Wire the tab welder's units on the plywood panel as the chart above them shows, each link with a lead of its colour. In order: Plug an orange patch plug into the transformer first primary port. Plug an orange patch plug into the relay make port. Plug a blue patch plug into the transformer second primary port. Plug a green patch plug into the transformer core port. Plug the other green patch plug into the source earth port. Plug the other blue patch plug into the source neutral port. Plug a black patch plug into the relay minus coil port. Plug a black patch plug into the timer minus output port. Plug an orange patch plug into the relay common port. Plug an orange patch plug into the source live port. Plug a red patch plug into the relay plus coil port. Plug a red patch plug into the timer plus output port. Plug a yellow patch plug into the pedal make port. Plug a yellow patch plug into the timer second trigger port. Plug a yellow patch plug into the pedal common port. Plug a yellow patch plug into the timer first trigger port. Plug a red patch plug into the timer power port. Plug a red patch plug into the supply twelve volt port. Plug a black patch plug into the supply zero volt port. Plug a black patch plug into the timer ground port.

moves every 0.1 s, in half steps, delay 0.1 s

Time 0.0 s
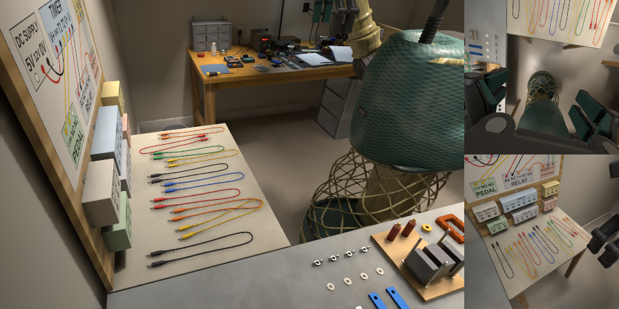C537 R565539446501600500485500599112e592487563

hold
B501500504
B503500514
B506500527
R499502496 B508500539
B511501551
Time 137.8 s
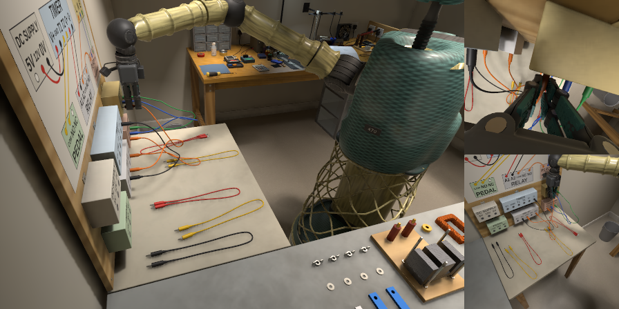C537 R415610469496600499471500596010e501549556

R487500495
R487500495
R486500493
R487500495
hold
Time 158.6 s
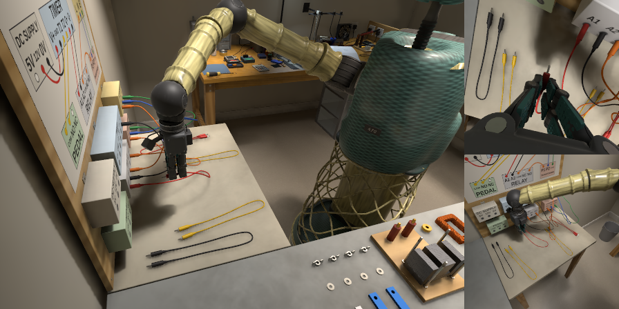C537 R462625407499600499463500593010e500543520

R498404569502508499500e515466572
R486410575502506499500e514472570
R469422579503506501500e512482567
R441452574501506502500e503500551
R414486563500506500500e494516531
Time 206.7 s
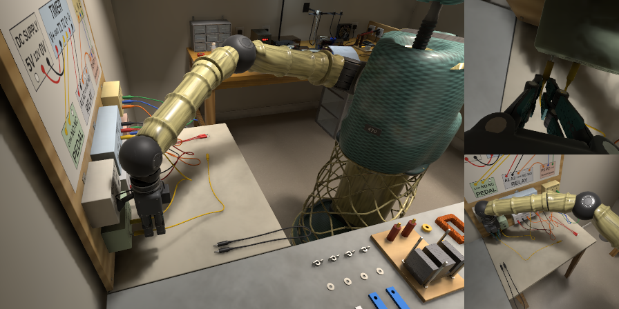C537 R453644363498600499472500596010e505565471

R492500498
R486500497
R485500496
R485500496
R482500495
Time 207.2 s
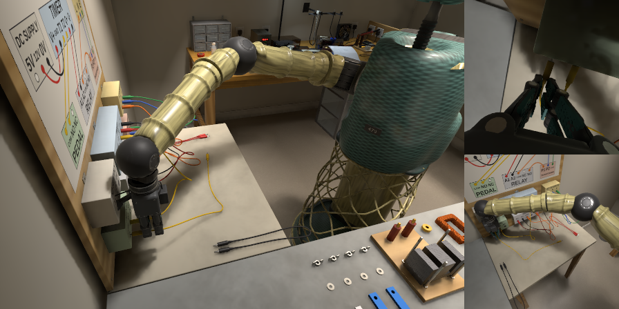C537 R452644363499600500472500596010e505567469

R481500496
hold
hold
R493502500
R498502501499500503515
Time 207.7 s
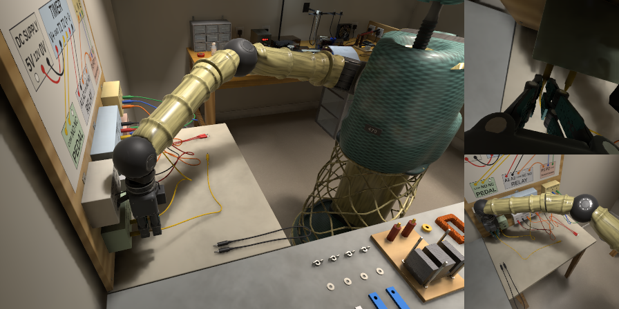C537 R451644362499600500472500596010e506567468

hold
hold
hold
hold
hold
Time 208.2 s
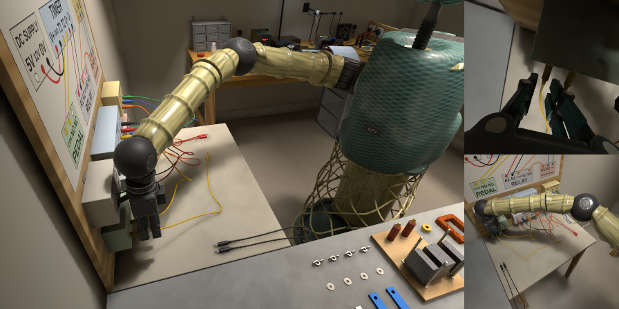C537 R450644363498600500472500596025e506566469

hold
R506474501e498492508
R512450507500502500500
R530440530500510500500
R553448553500522500500
R567466573500538500500e487430596
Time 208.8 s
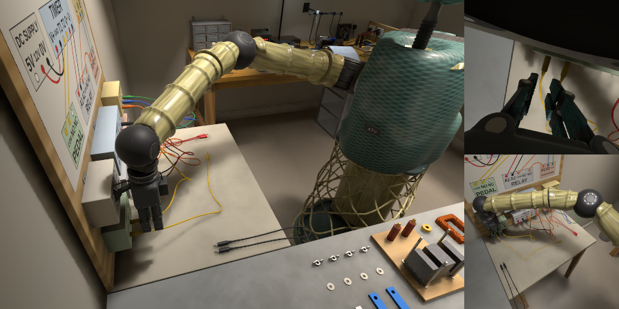C537 R455635367497600500477500597025e504556479

R573486586499552498500e487438603
R566498598501558497500e491444605
R557500606501560497500e496448604
R545502612499560496500e499454605
R532506616499558496500e500464604
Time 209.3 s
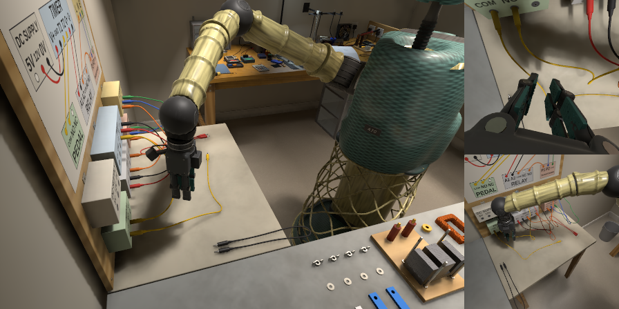C537 R472632392497600500526501596025e503540507

R524506617501558497500e503472604
R517508619502558496540e506476605
R513508619501558497540e509480605
R510510619501560497540e511486606
R510518619501560497539e513492602
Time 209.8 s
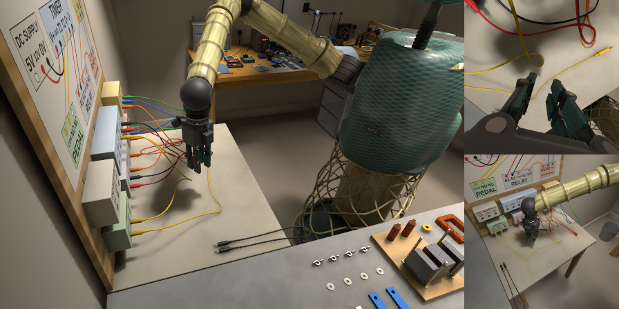C537 R478634424499600500573501569051e505534537

R509528613501558497500e515498596
R507550589501556497500e507508568
R504570560502550499500e498514533
R501570530502540499500
R501552509502528499500
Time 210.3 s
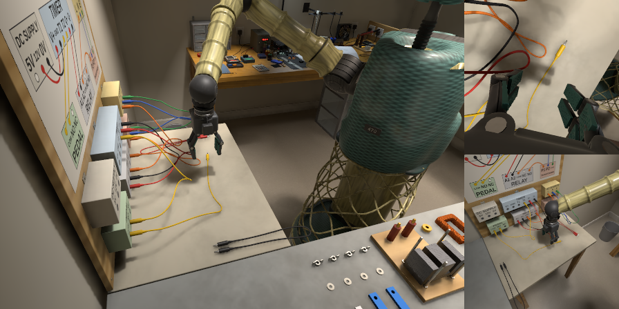C537 R480647448500600500597500525078e506536552

R503526501500514500500
R502508499
hold
hold
hold
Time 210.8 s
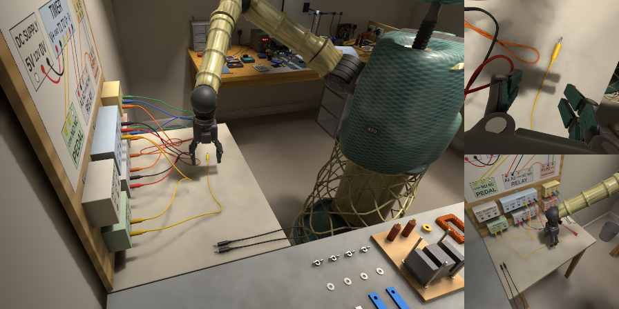C537 R479652448500600500599500515078e506536550

hold
R501500519500502500460
R501504538500504500460e504508538
R503508554500506500460e506512552
R502514559500506500469e507514553
R502526542500504500500e502516535
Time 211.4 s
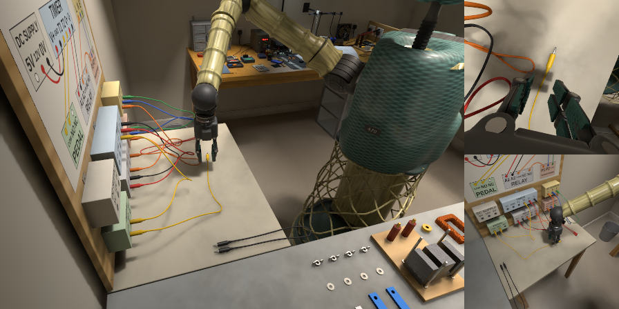C537 R480653457500600500599500512030e507538561

R502538525e495516511
R502536511503502501500e492512496
R499528503
R502520499
R502514499
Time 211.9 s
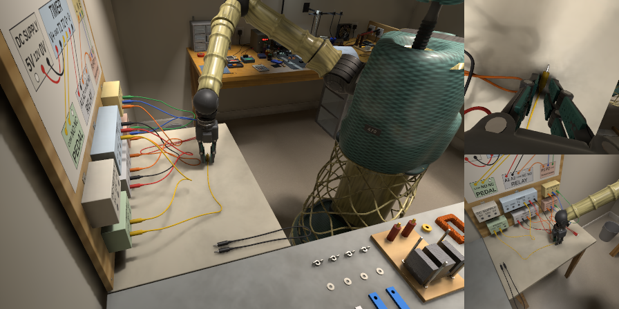C537 R480662462500600500600500510022e506541561

hold
hold
R500504500
R500504500500500500478
hold
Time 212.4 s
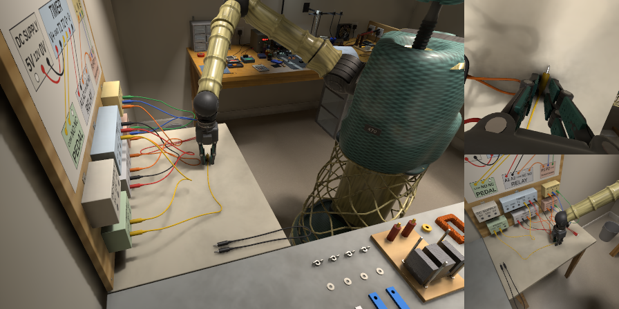C537 R480663462501600500600499510020e506541561

hold
hold
hold
hold
R501478497500492500500
R500450493500482500500e510490518
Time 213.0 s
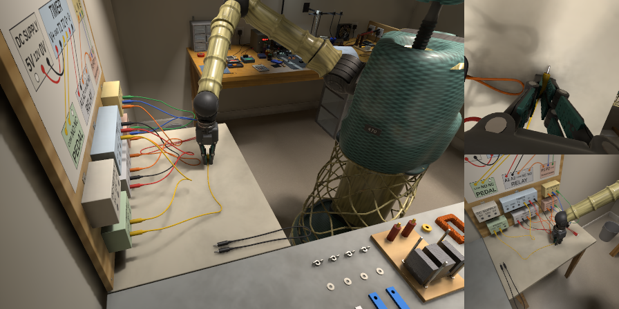C537 R480662462501600500599499511010e506541561

R496418483500464500500e511488519
R491402472500446500500e511486509
R481396457500434500500e507484493
R476398446503430501500e502484474
R470400438503430501500e497484461
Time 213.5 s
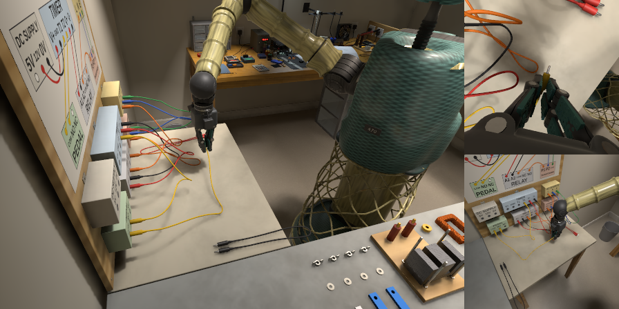C537 R477639455500600500585500553010e508537562

R468404435500428500500e495486453
R466404431500428500500e494486448
R463408431501428502500e493488440
R458414427500428500500e493492432
R448424424500430500500e490496425
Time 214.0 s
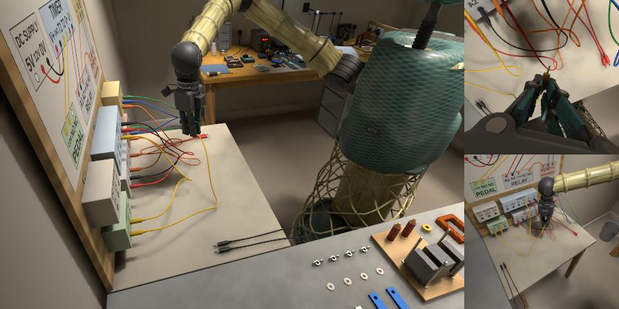C537 R467613437500600501532499595010e506533546

R436448423501430502500e485508414
R426476422499432503500e480520407
R422512432498448501500e479532413
R423534446498468501500e482538423
R436536466499486503500e486534444
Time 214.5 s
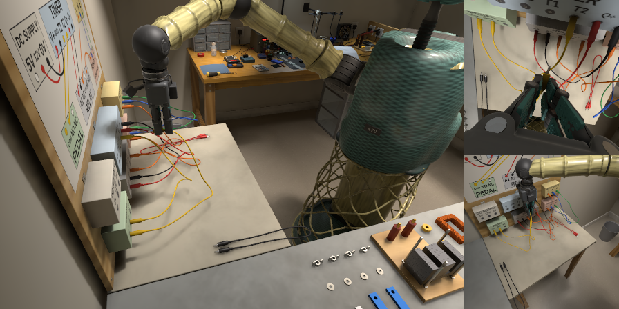C537 R448605418501600500475500597010e501540523

R454524483
R478510493
hold
hold
R500500500
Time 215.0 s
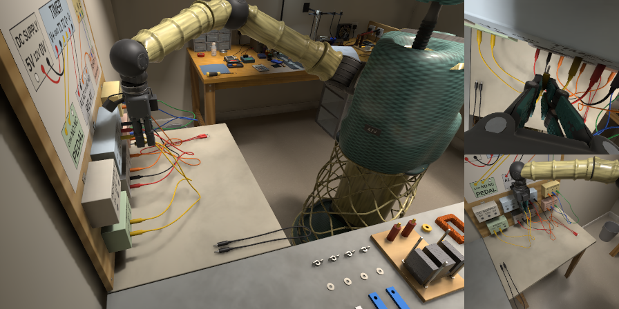C537 R440610414500600500472500596010e500543518

hold
hold
R502498499
R502498499500498500500
hold
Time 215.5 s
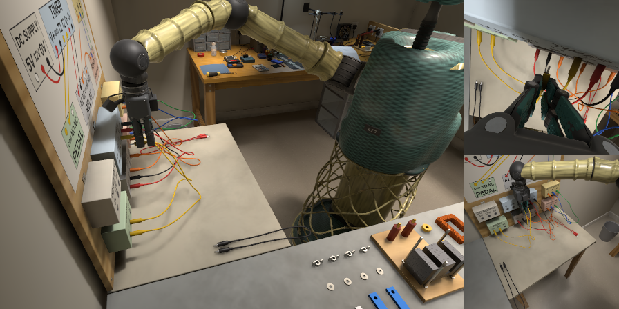C537 R440610414500600500472500596010e500543518

hold
hold
hold
hold
hold
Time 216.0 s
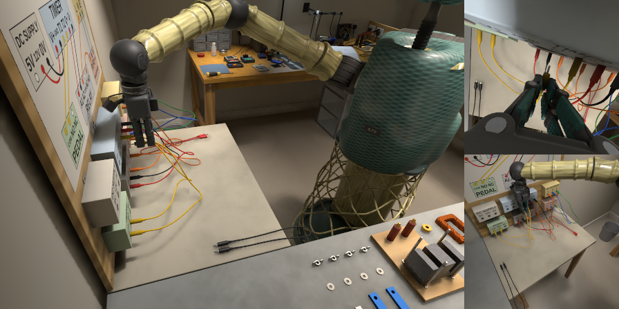C537 R440610414500600500471500596010e500543518

R499498498
R492498496
R484498494
R480500492
R481500493
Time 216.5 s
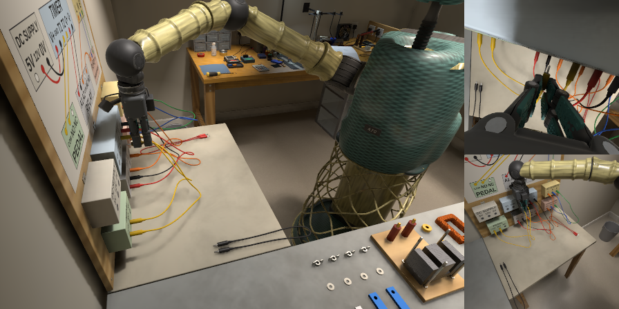C537 R436610413500600500471500596010e500544515

R484500494
R487498495
R491498497
R492498498
R493500497
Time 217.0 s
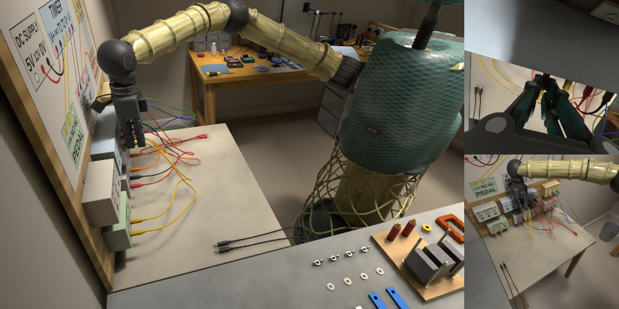C537 R433610412500600500471500596010e500545512

hold
hold
R493500497
R488500496
R487500495
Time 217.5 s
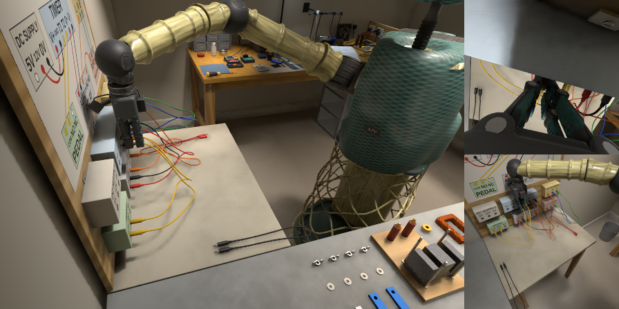C537 R432610412501600500471500596010e500545510

R487500495
R484502494
R484502494
hold
hold
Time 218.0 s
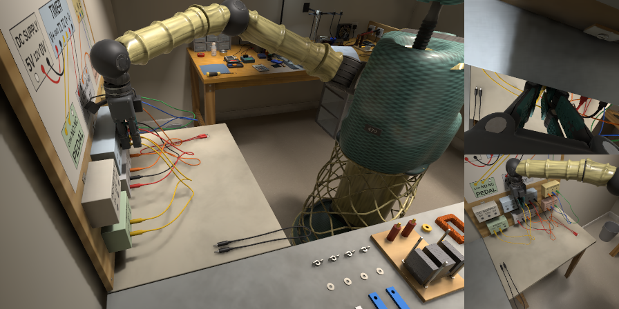C537 R430610411501600501471500596010e500546508

R494502499
R499502498499500503514
Re497504507
hold
hold
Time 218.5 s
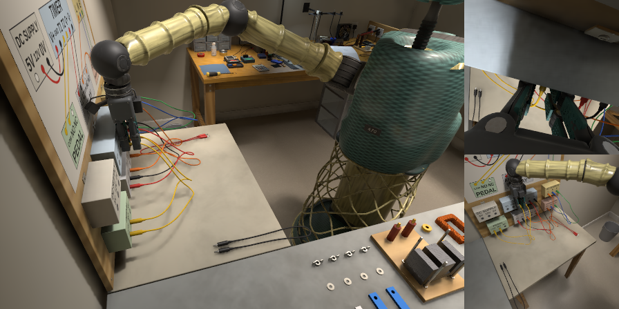C537 R430610411500600501471499596025e499547509

R503496501
hold
hold
hold
R512476507
R528456517
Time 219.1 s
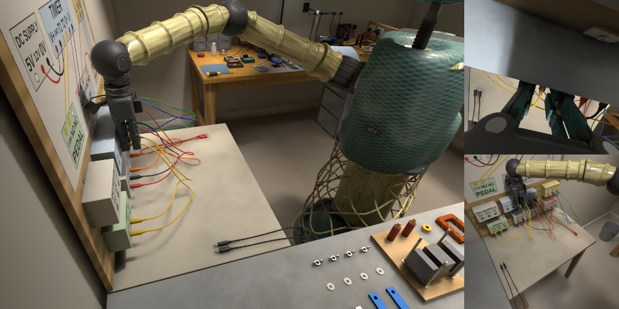C537 R430610411500600501471499596025e500545510

R555458542
R578478565e508470608
R589494582499498498500e508480625
R588506588e510488626
R582520592501498497500e511502623
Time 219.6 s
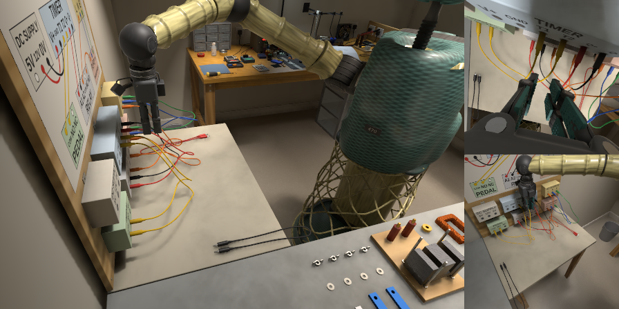C537 R448603427499600500470500595025e503538538

R575530597502496499500e510516621
R567540602e510528619
R561548604501498497500e511538613
R555552603501498497500e514550614
R553554604e516560612
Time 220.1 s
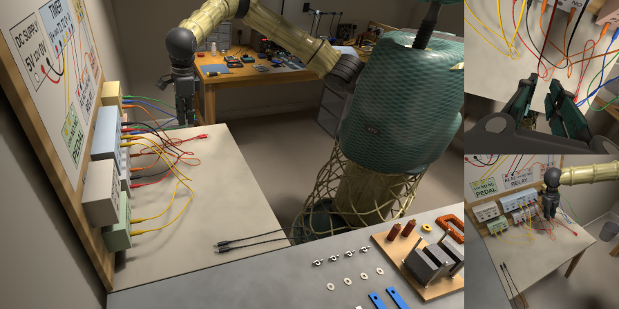C537 R467613454499600499468500595025e507546571

R549556604503498498500e517572611
R546560604503496498540
R544562601502496499540
R542558597502498499540
R540554591502498499525
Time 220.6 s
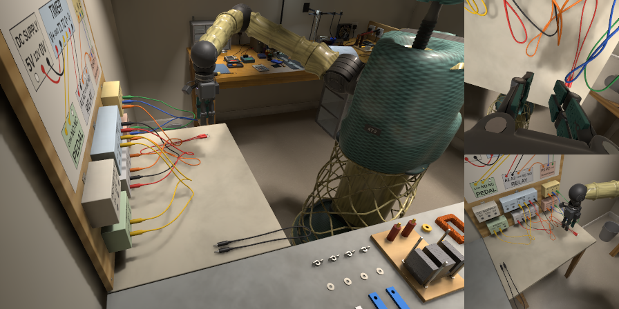C537 R480629482499600499465500594066e513570601

R537552583
R534554579503498498500
R532556575
R531558571e548634550
R522556550502498499500e542582537
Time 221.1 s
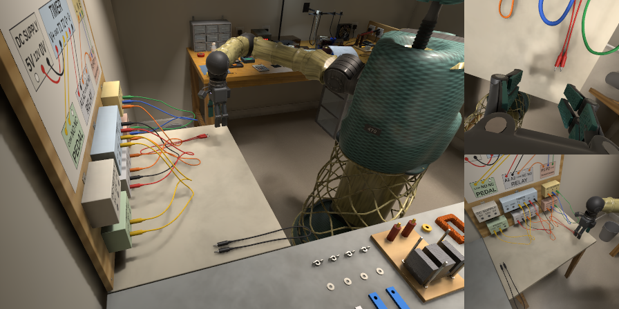C537 R489643503499600499464501593078e525609619

R512548528e526532521
R506528508
hold
R502500499
hold
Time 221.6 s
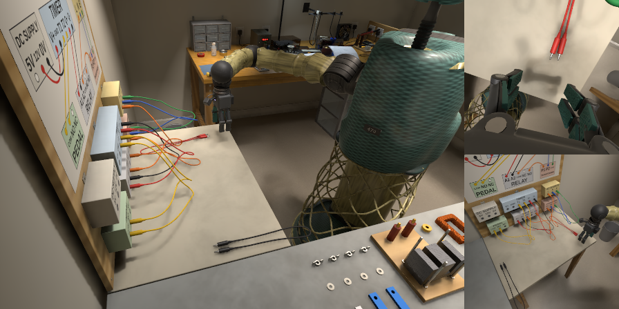C537 R492652509500600500463500593078e529613622

hold
hold
R502498499
hold
hold
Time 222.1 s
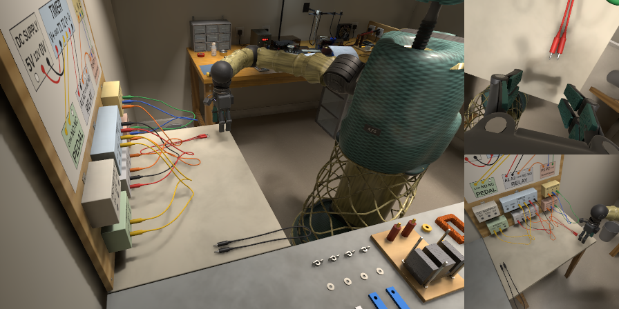C537 R492652509500600500463500593078e529613622

hold
R484502498500492500460
R467506498500484500460
R453510495500478500460
R451516495501476502474
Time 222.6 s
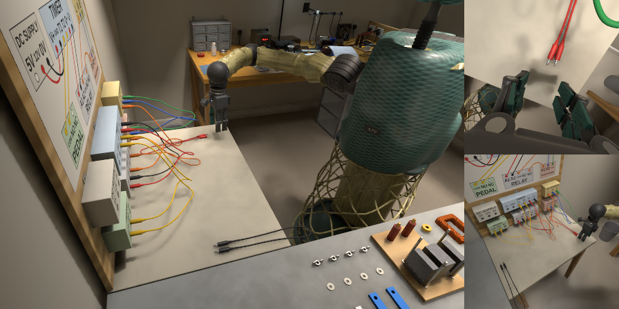C537 R485653509500600500453500588035e527610621

R466528496501482502500
R486536497500488500500
R498534501
R500524500
R502518499
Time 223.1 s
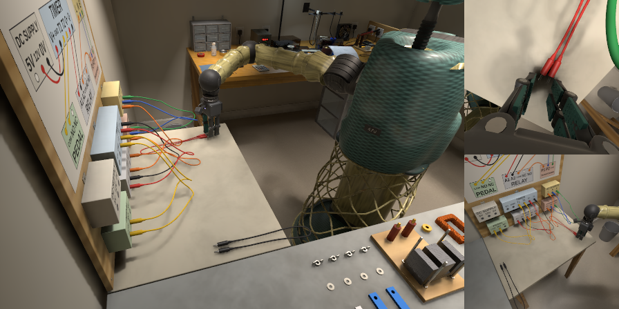C537 R480661508501600500445500583032e525607620

R502512499
R502506499
R502504499500500500478
hold
hold
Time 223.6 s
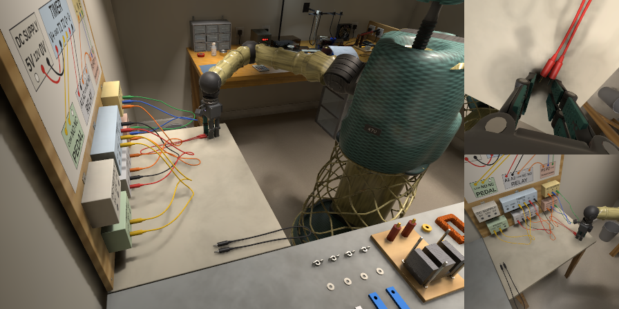C537 R480662508500600500445500583019e525607620

hold
hold
hold
R503502501501500502497
hold
hold
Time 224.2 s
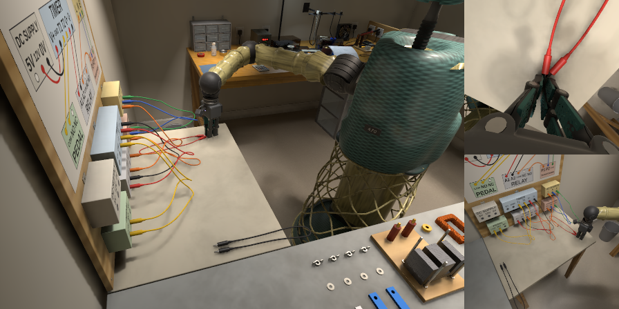C537 R481663508500600500445499583009e525608620

R500502500
R500502500500500500503
hold
hold
R502504499500500500495
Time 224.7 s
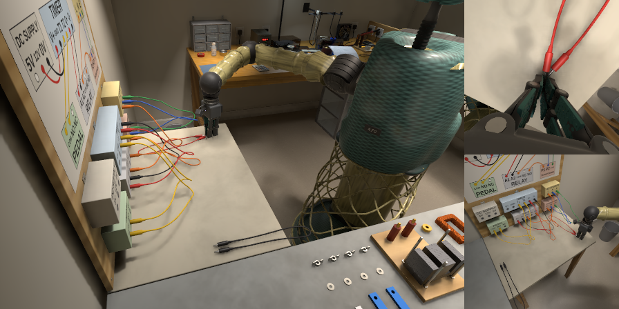C537 R480663508500600500445500583012e525608620

hold
hold
hold
hold
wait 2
R500498500500500500540
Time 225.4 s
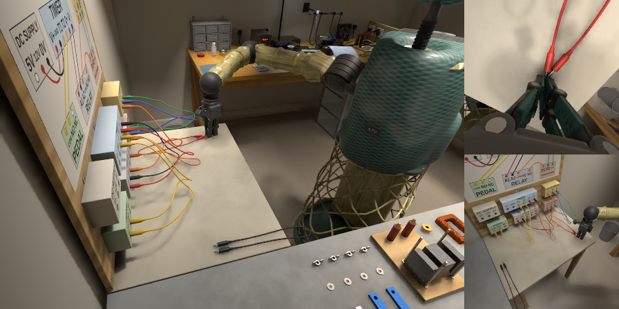C537 R481663508500600500445500583005e525608620

R500494500500500500540
R502494499500500500540
R502496499500500500539
R502498499
hold
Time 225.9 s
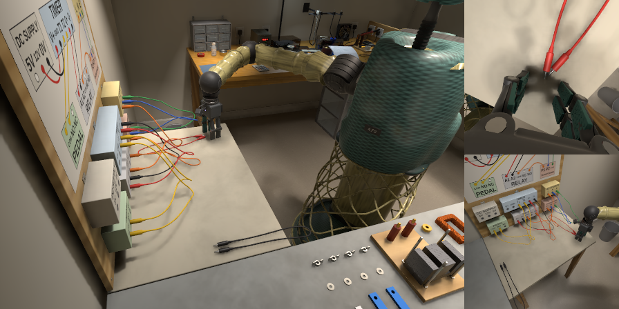C537 R480662508500600500445500583056e525608620

hold
R487500492500508500488
R475502485500518500500
R472502483500520500500
R474502484499518503500
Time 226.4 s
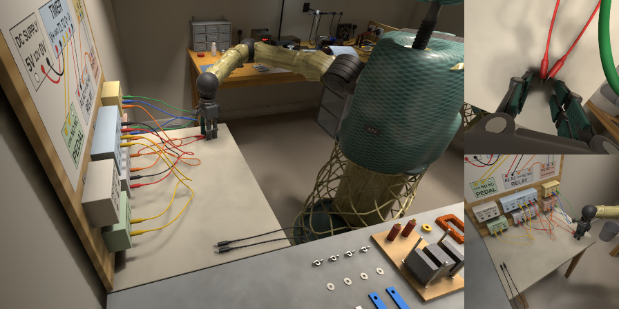C537 R476662506500600500454500589044e522602617

R485502488499512503500
hold
R499502498500500500476
R500502500500500500500
hold
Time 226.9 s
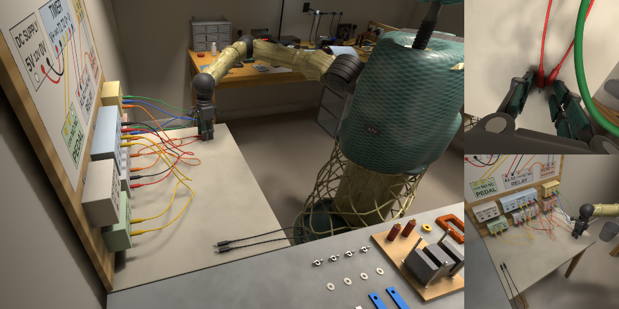C537 R474662504500600500458500591023e521599615

hold
R500502500
hold
hold
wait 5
R518498509
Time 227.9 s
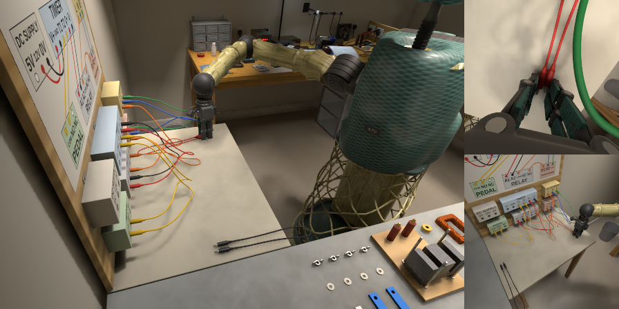C537 R474662504500600500459500591023e521600615

R538494517
R562494528
R577494532500504500500
R555498521
hold
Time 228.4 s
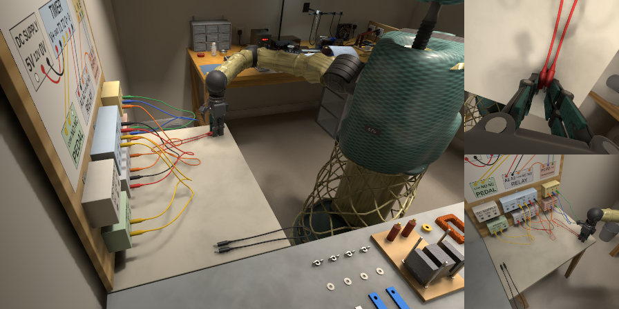C537 R488661511500600499460500592023e530615623

hold
hold
hold
hold
hold
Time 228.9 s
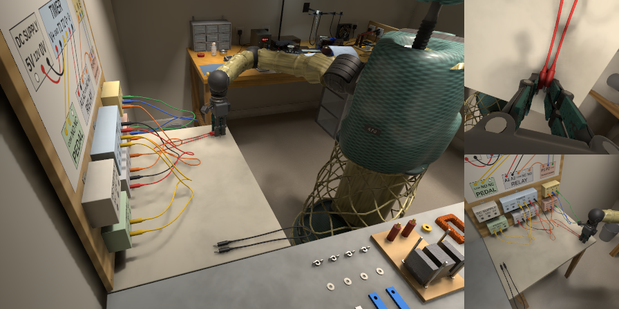C537 R488662511500600500460500592023e530615623

R522498507500502500500
R545498513500506500500
R566496501500518500500
R579496478500530500500
R571498445500538500500
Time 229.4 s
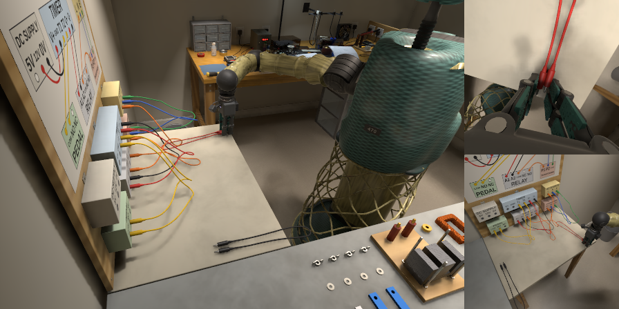C537 R501661510500600500472500596023e533620625

R555498417500542500500
R538498414500538500500
R528500423499534498500
R521498428499532498500e442376426
R519496424499534498500e446370413
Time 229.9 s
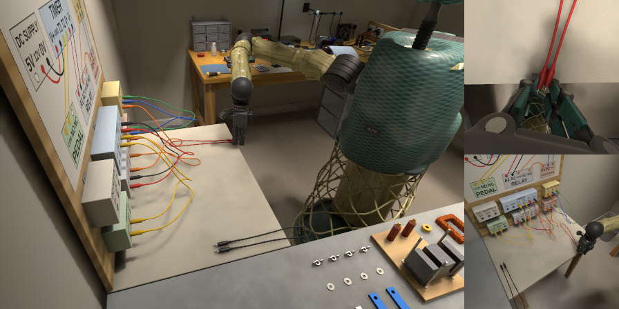C537 R512661490500600501507499600023e516589608

R517496421497534499500
R516498417497536499500
R515498408497540499500
R514500399497542499500
R514500392497544499500e466434368
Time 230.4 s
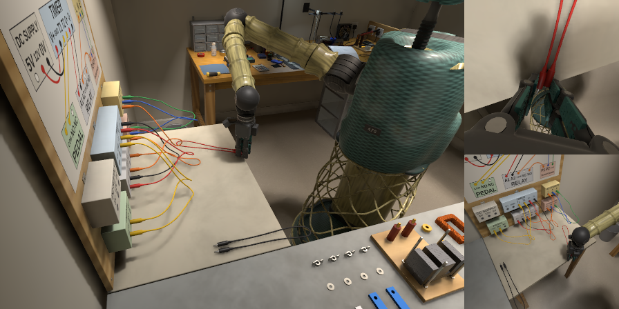C537 R516661466500600501541499591023e503560577

R512498393497546499500e473450371
R509500392497546499500e480458374
R506500392497546499500e486464376
R504500391497546499500e491472380
R499500392497546499500e496478384
